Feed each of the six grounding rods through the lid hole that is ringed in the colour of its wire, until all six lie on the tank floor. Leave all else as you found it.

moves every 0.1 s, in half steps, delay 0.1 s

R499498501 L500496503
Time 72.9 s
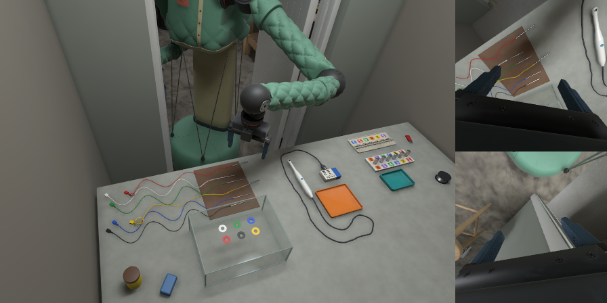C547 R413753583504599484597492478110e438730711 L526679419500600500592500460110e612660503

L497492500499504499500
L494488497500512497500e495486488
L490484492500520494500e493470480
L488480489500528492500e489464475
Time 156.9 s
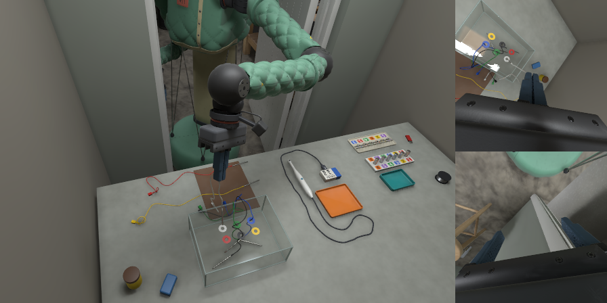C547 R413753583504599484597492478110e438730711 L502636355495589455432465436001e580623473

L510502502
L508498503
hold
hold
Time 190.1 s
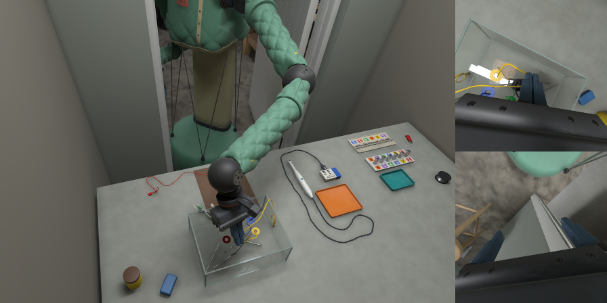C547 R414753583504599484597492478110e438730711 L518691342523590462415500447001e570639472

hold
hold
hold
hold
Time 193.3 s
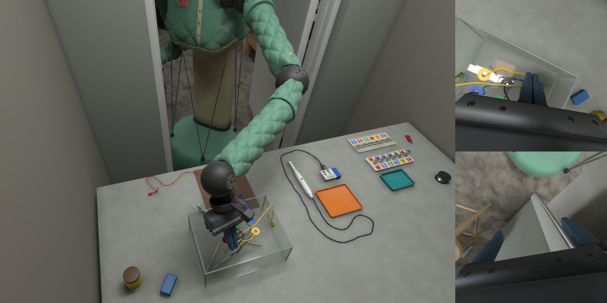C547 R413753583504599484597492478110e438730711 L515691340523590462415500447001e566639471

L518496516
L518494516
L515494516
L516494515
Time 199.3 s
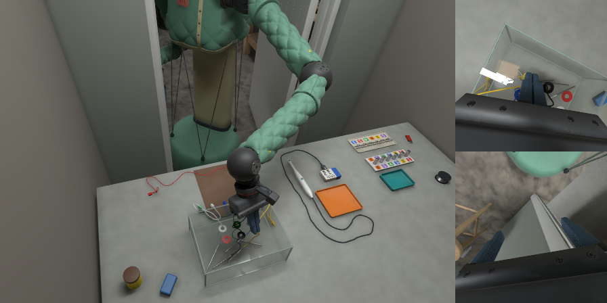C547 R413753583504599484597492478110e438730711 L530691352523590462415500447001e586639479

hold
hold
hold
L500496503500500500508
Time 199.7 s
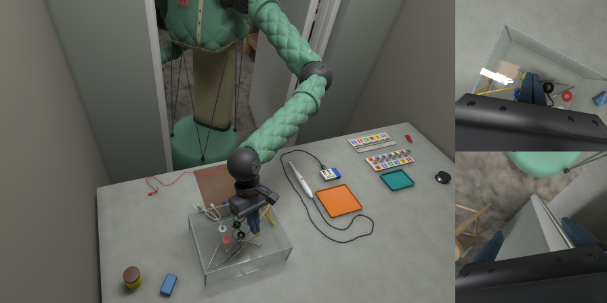C547 R413753583504599484597492478110e438730711 L530691352523590462415500447001e586639479

hold
hold
hold
L497490506500498500504
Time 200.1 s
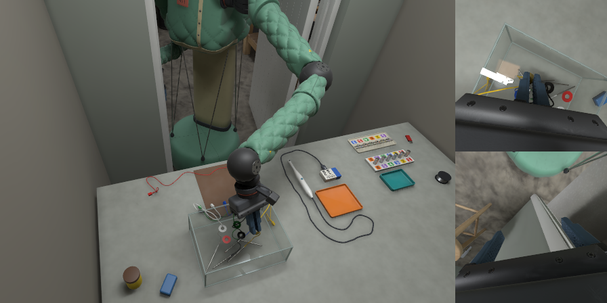C547 R413753583504599484597492478110e438730711 L531691352523590463415500447008e586639479

L491472514
L483450526500498500500
L473436548500496500500
L461440567501494501500
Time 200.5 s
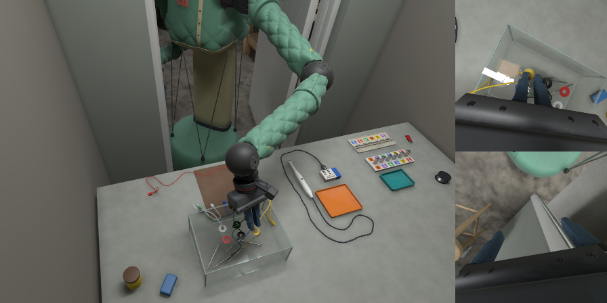C547 R413753583504599484597492478110e438730711 L528685356524590463416500445012e589637479

L452462584503494500500
L447486594503494500500
L444496599503494500500e512506508
L442496600501494501500e511504506
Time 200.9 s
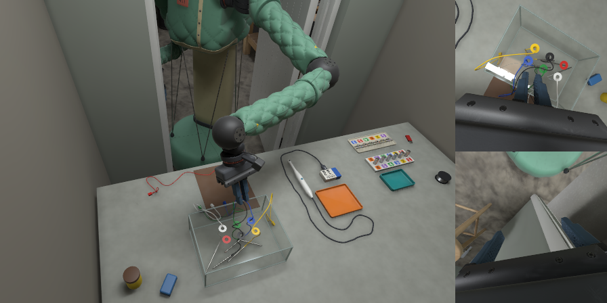C547 R413753583504599484597492478110e438730711 L518678373525590465419500442012e594637482

L442494600501494501500
L444496599504494502500
L441498602504494502500
L442504600504494502500
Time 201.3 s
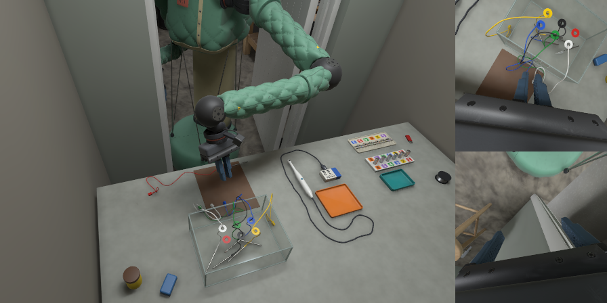C547 R413753583504599484597492478110e438730711 L507678392525591466421499439012e595637483

L444512599503494500500
L445520598503494500500
L445532598503494500500
L447538594503494500500e480526496
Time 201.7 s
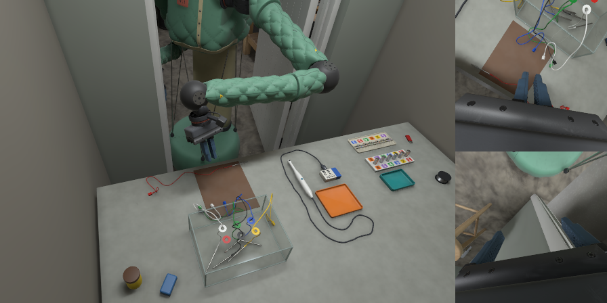C547 R413753583504599484597492478110e438730711 L495680412526591469424499435012e594641483

L447544591503494503500
L453540583
L464532565503496500500
L477518543
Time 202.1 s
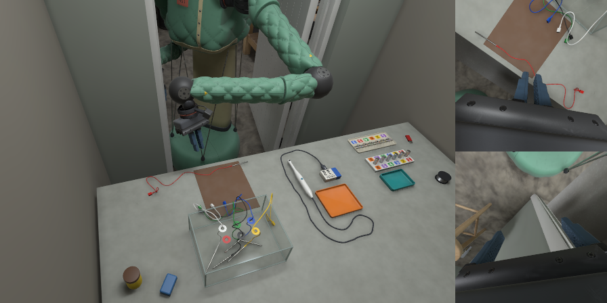C547 R413753583504599484597492478110e438730711 L484690431526592471426499433012e590647482

L488508522
hold
hold
L502510493500492500500
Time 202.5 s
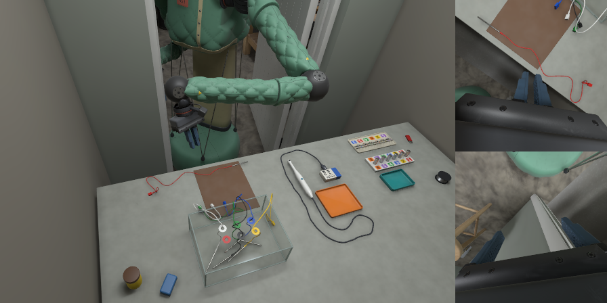C547 R413753583504599484597492478110e438730711 L481693436526592472427500432012e588650482

L505524485500484500500
L508544474500476500500
L510556467499468499500
L512558465499466499500
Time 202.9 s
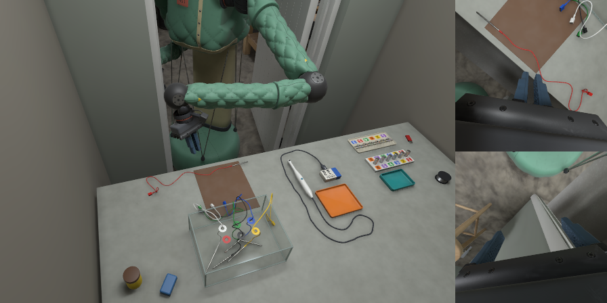C547 R413753583504599484597492478110e438730711 L483700432530592476437500422012e585654482

L512554468499468499500
L510544475499476499500
L505528485499486501500
L503520492499494501500
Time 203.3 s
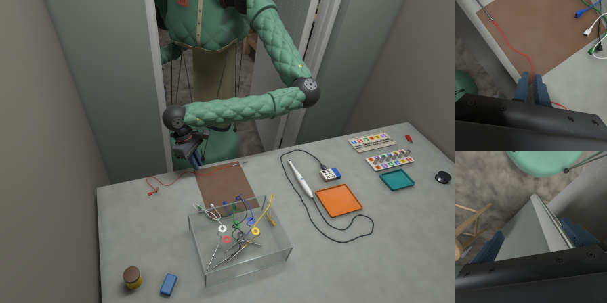C547 R413753583504599484597492478110e438730711 L485712425535592483455501411012e582659482

L503518494
L501516499
L501514499
L501508501
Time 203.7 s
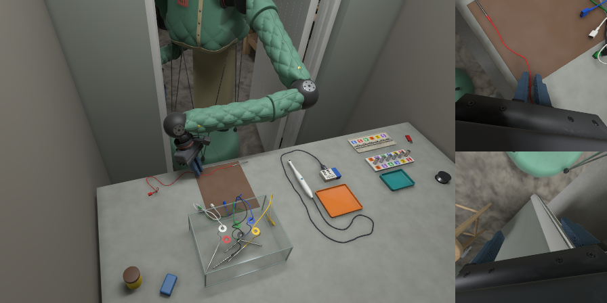C547 R413753583504599484597492478110e438730711 L486716424535592483456500410012e581660483

hold
L500498503500500500497
hold
hold
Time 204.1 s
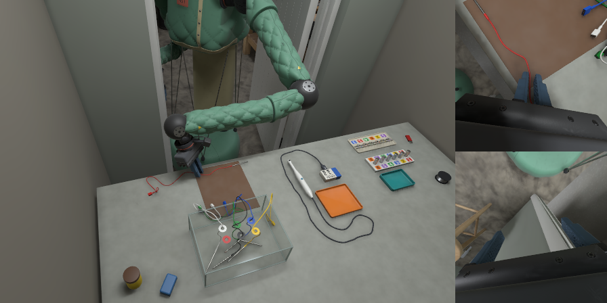C547 R413753583504599484597492478110e438730711 L486717423535592483456500410012e582661483

hold
L500498503500500500497
hold
hold
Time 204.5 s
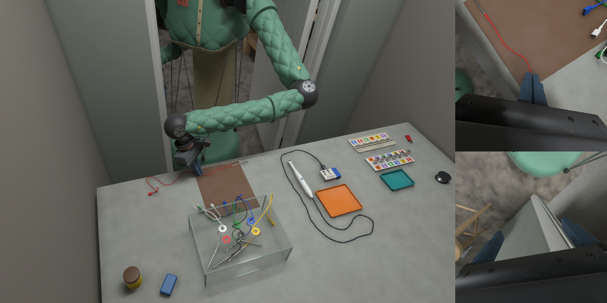C547 R413753583504599484597492478110e438730711 L486717423535592483456500410001e582661483

hold
L500492503
L500486503
L501472501
L504460502e502480493
L507446502499502501500
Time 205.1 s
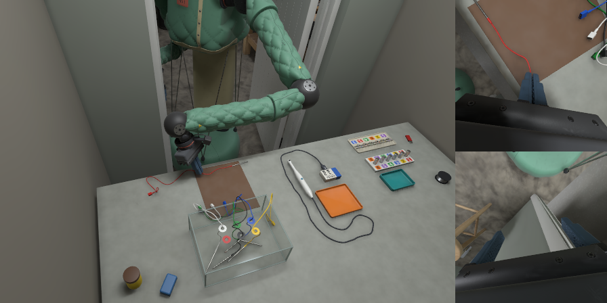C547 R413753583504599484597492478110e438730711 L486712423535592483456500410002e582658482

L508434500497506503500
L511420501496510504500
L514408501496510504500
L518400500496510504500
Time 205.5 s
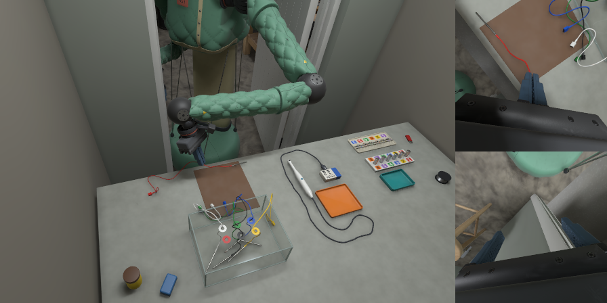C547 R413753583504599484597492478110e438730711 L489699423532592479452497412002e586653482

L520392498496512504500e530450500
L519392497497512506500e533428497
L517392492497512506500e527430497
L515388489496512504500e521446500
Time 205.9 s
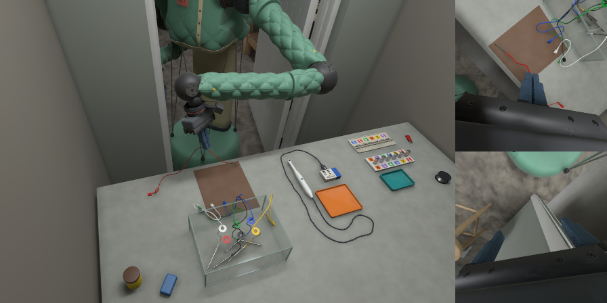C547 R413753583504599484597492478110e438730711 L493677422526593473445492417002e593641483

L513392488496512504500e517458501
L510392481495512507500
L510396472495510507500
L509408462496510504500
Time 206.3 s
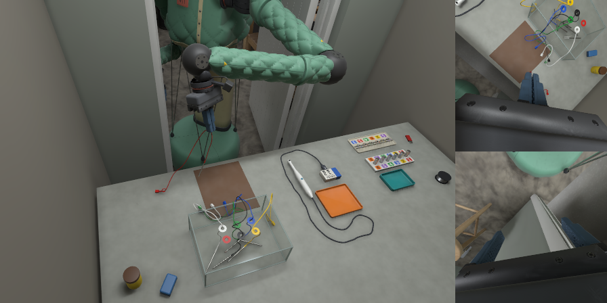C547 R413753583504599484597492478110e438730711 L496651417519593468437486423002e598629483

L510416451496512504500
L510432440494512505500
L512442430494512505500
L513458421494512505500
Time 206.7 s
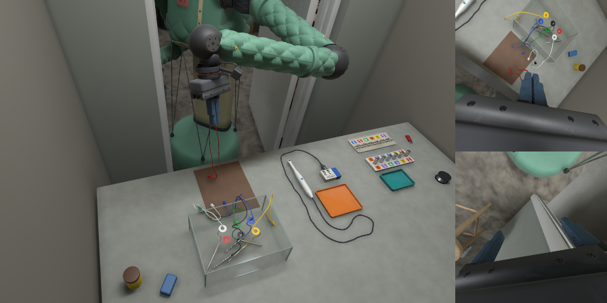C547 R413753583504599484597492478110e438730711 L498638406513592464432482429002e597625482

L515468412494512505500
L516482402494512505500
L515492397494512505500e474496486
L515498397494510505500e474492486
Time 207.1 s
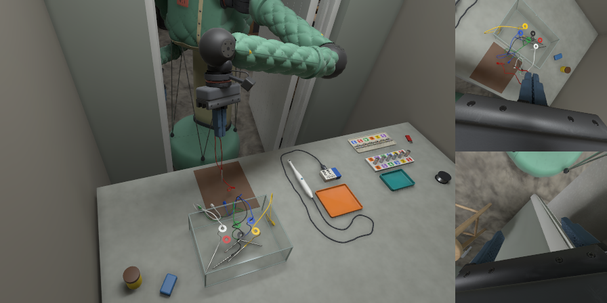C547 R413753583504599484597492478110e438730711 L502633385506592460427477436002e594623480

L517498399494510505500e470494484
L515500406493512504500e459516481
L513498410493512504500
L511502423496508504500
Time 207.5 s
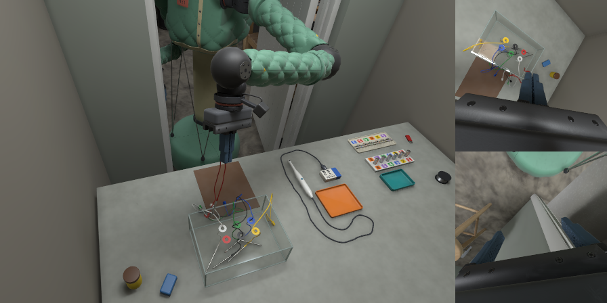C547 R413753583504599484597492478110e438730711 L506633363500590457422473443002e587622476

L511500434496506504500
L507498451
L505498463
L501496477
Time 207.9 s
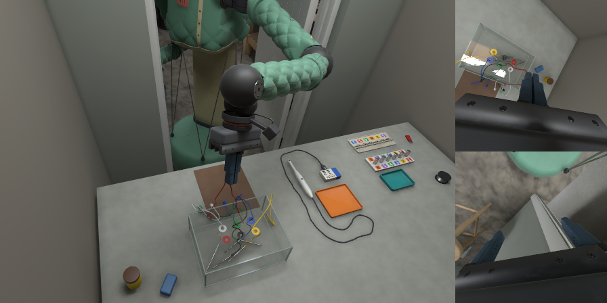C547 R413753583504599484597492478110e438730711 L509634350496590456421470447002e580622473

L499496487
L502496496
hold
hold
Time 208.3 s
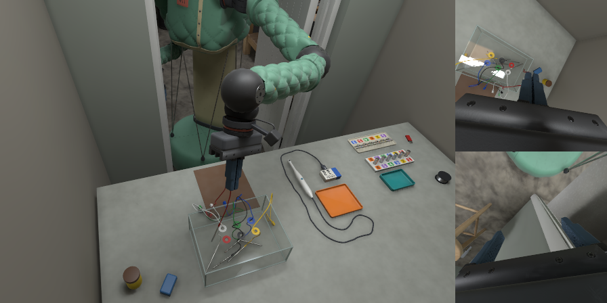C547 R413753583504599484597492478110e438730711 L509634347496589455421470447001e577622472

hold
hold
hold
hold
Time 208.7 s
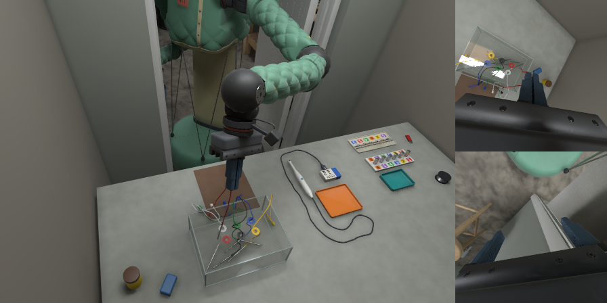C547 R413753583504599484597492478110e438730711 L509634347496589455421470447002e577622472

hold
hold
hold
hold
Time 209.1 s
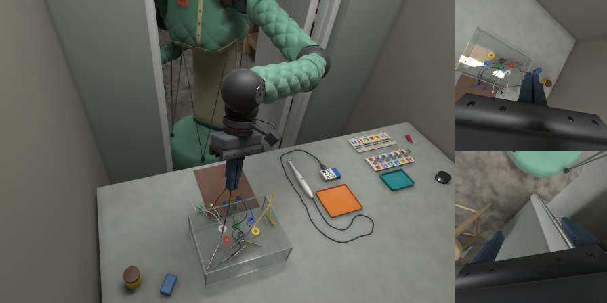C547 R413753583504599484597492478110e438730711 L509634347496589455421470447002e577622472

hold
hold
hold
hold
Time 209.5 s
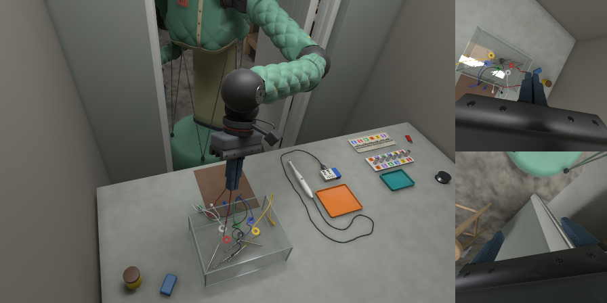C547 R413753583504599484597492478110e438730711 L509634347496589455421470447002e577622472

hold
hold
hold
hold
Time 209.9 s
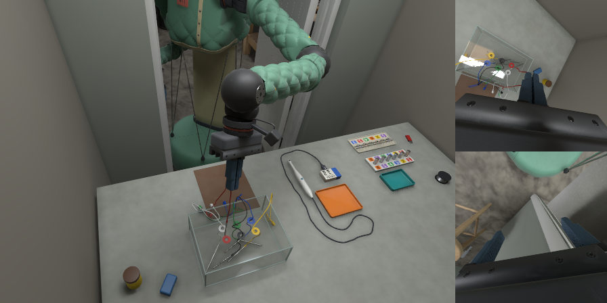C547 R413753583504599484597492478110e438730711 L509634347496589455421470447002e577622472

hold
hold
hold
hold
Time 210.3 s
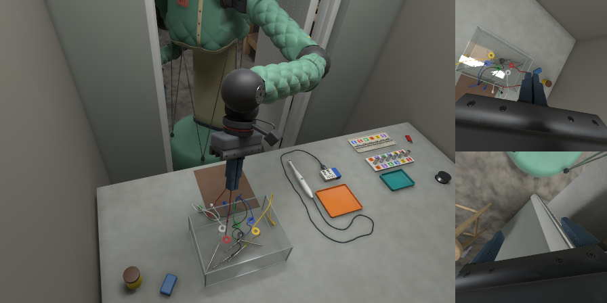C547 R413753583504599484597492478110e438730711 L509634347496589455421470447002e577622472

L503498500
L507502499
L507504499
L504502502
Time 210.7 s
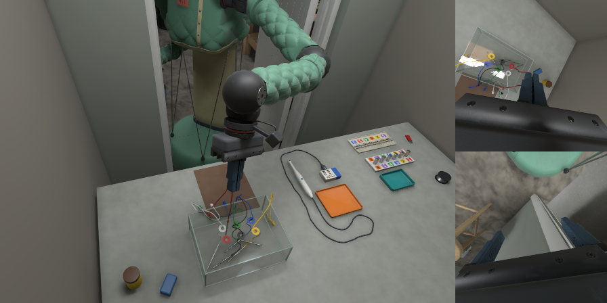C547 R413753583504599484597492478110e438730711 L510635346496589455421470447002e578622472

L500502503
L497502506
L493504504
L490502504
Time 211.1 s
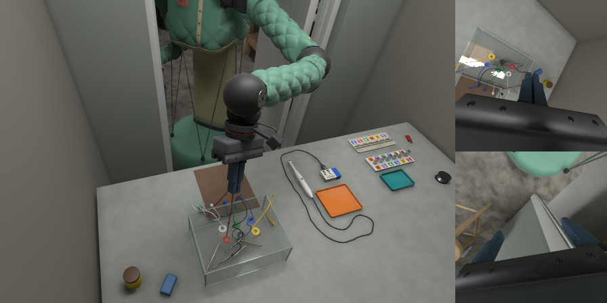C547 R413753583504599484597492478110e438730711 L510636346496589455421470447002e578623472

L493500504
hold
hold
hold
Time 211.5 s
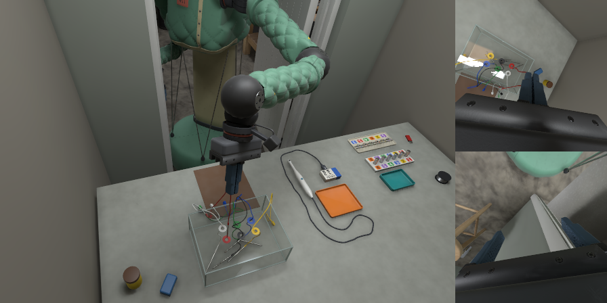C547 R413753583504599484597492478110e438730711 L509637346496589455421470447002e577623472

hold
hold
hold
hold
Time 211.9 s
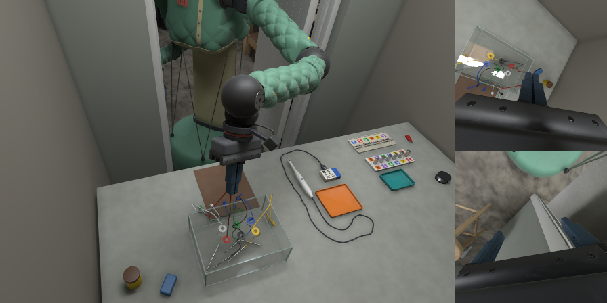C547 R413753583504599484597492478110e438730711 L509637346496589455421470447002e577623472

L497498506
L495502507
L497506506
L498508504
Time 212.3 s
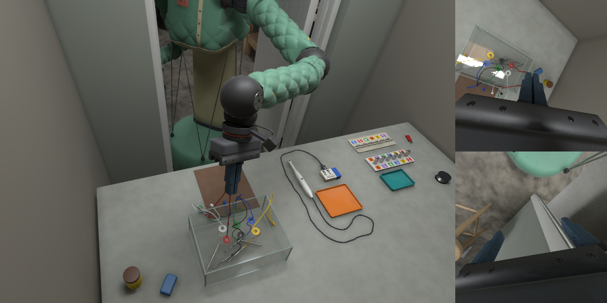C547 R413753583504599484597492478110e438730711 L509638347496589455421470447002e578623472

L500514503
L501520501
L500532503500504500500
L503538506500508500500
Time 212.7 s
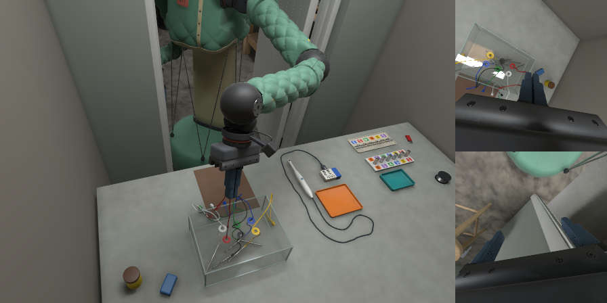C547 R413753583504599484597492478110e438730711 L509644346496589455420470448002e579626473

L520532519500510500500
L543518536497510500500
L556520560500508500500e579514540
L555530577500508500500e590512549
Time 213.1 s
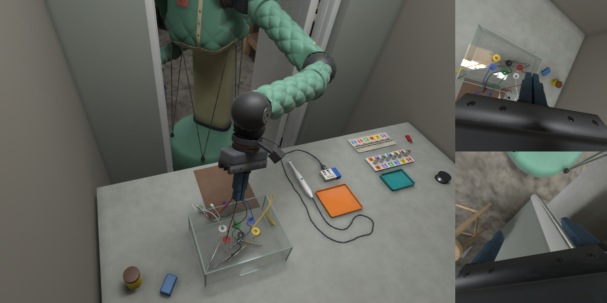C547 R413753583504599484597492478110e438730711 L515649352493589455417470453001e586629477

L549546572500510500500
L533566551501510501500
L488618489
L448660436501502499500
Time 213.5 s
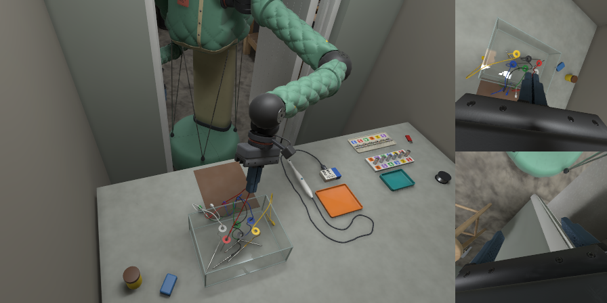C547 R413753583504599484597492478110e438730711 L524662363490589455415469458001e603633487

L448622439502498493500
L478548469502494487500
L492506488501494486500
L486504491501496486500
